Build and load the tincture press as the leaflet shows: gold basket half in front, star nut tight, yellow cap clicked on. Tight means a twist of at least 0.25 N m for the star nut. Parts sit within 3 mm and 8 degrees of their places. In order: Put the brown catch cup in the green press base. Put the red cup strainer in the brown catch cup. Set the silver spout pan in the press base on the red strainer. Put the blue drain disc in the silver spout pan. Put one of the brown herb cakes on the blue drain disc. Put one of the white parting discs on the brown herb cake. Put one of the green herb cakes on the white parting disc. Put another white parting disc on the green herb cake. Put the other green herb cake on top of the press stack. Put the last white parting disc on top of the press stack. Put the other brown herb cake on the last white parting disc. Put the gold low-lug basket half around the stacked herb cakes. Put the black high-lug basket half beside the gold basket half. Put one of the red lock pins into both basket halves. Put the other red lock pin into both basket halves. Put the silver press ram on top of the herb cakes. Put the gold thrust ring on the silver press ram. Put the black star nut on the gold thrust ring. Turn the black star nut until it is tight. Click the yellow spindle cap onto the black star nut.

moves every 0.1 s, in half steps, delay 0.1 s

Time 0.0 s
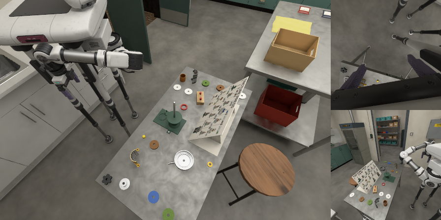C557 R373654385500600500498500600110e459620400

hold
R500494500
R500482500e500482500
R500464500e500464500
R500450500e500452500
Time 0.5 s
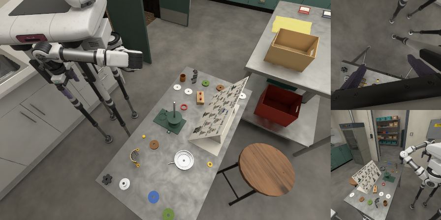C557 R373650385500600500498500600110e459617400

R500444500e498450501
R500450500e498452501
R500456500e500456500
R500462500e500458500
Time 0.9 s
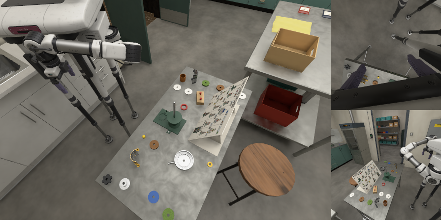C557 R373640385500600500498500600110e458607400

R500472500e502464499
R500488500
hold
hold
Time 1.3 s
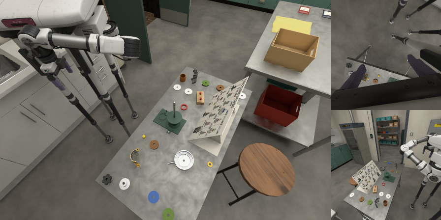C557 R373636385500600500498500600110e459602400

hold
hold
R530506508500498504500
R562512519500496509500
R590518525499494512500
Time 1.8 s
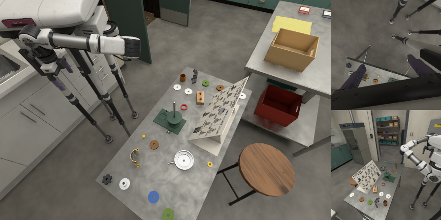C557 R377637386498600499498500600110e466606404

R601522529499492512460e605550578
R606524531502490513460e605538607
R607526533502490513460e600530629
R605526534499490512500e586522645
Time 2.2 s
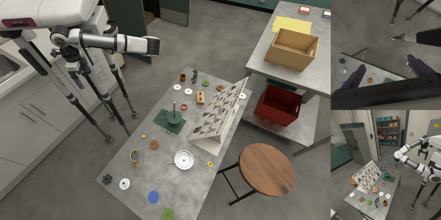C557 R398641392488599499491500600110e487614425

R603528534499488512500e572542640
R602528537498488510466e559560636
R602530537500488509500e546554645
R601532540500486509500e529554646
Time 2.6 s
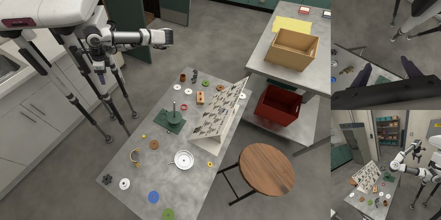C557 R419647399480598496484501599070e500624454

R600534541500484509500e514552649
R598536541498482510500e498550648
R597536544499482507500e485534652
R596538547498482505500e472534645
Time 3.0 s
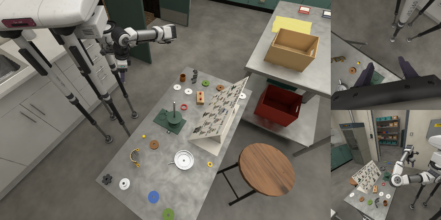C557 R440654408474596492472500596065e500635486

R595540549498482505500e464540627
R593542550498480505500e454528620
R591544551498478505500e447526610
R590546552498478505500e446534595
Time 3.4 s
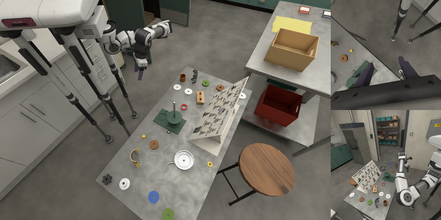C557 R460663418471595487459500591065e491642511

R590546552498478505500e443520585
R589548555497476504500e441518580
R588548557498474501500e444526567
R586550558498474501500e448540554
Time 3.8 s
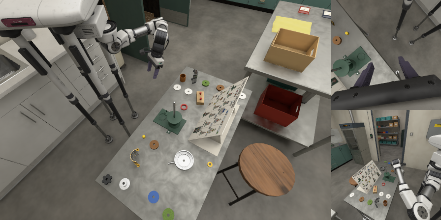C557 R478673430470593480445500583065e479648528

R586550558499476503500
R584554559497474504500
R582552560496474502500
R582552560498474501500
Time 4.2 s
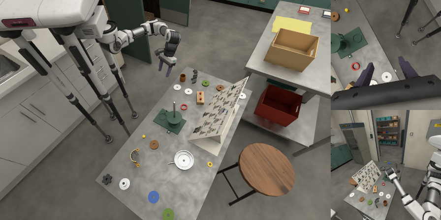C557 R496684442472592473430500572065e470656535

R580552559498474501500
R575550555498474501500
R566544548500478500500
R545530534500484500500
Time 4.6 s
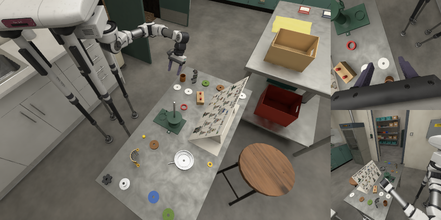C557 R512695454476591467418500558065e465661538

R527518520499490498500
R513508509
hold
hold
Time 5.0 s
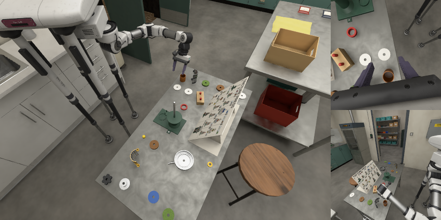C557 R517698458479591465415500553065e464662539

hold
hold
R505500506500494500500
R514502515500488500500
R526514525498480501500
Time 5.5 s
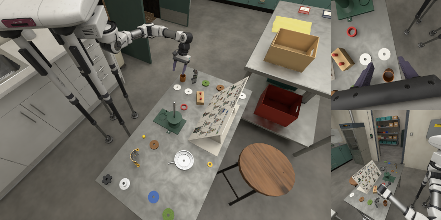C557 R518698459480591465414500551065e463662539

R532530533498474501500
R534544537498470501500
R533548535498468501500
R526544525500474500500
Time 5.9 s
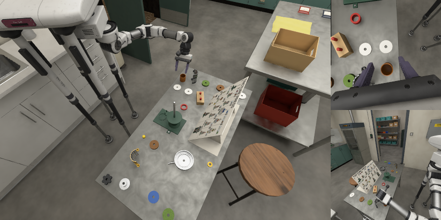C557 R524705466486591460406500534065e459666541

R516534515500480500500
R507518505
hold
R500502500
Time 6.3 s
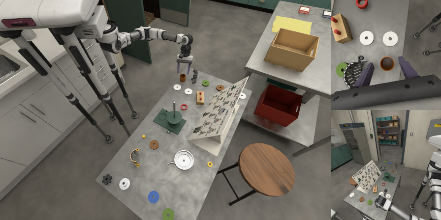C557 R527711469490591459403500522065e457668541

hold
R500502500
R501516502
R499532503
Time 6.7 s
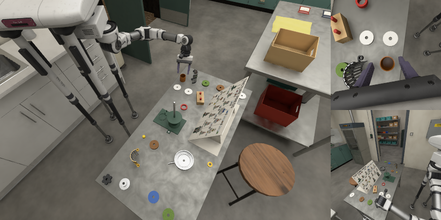C557 R527711469491591459403500523065e457669541

R499540503
R500536500
R500532500
R500528500
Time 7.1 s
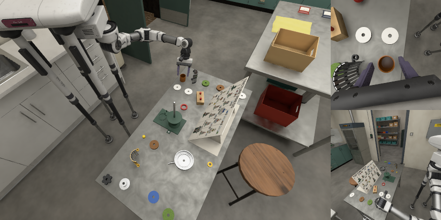C557 R527719469490591459403500523065e455672540

R500516500
R500506500
hold
R500500500500498500471
hold
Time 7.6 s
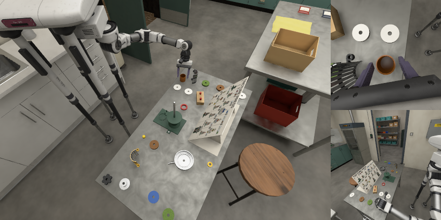C557 R527722469490591459403500523065e455673540

R500500500500500500500
hold
hold
hold
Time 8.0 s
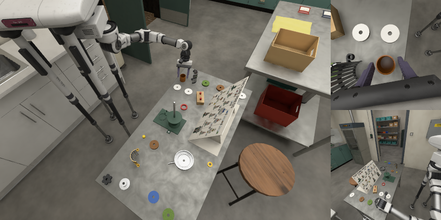C557 R527722469491591459402500522046e455673540

hold
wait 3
R498484496
R493468490500496500500
R480462468500490500500
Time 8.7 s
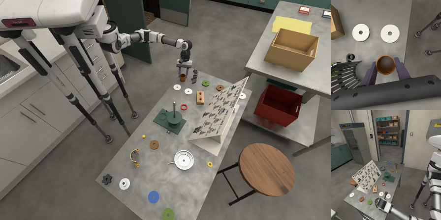C557 R527720468491591459402500522044e455672541

R464468444500486500500e496506500
R449474422500482500500
R441478411500478500500
R439482405500476500500
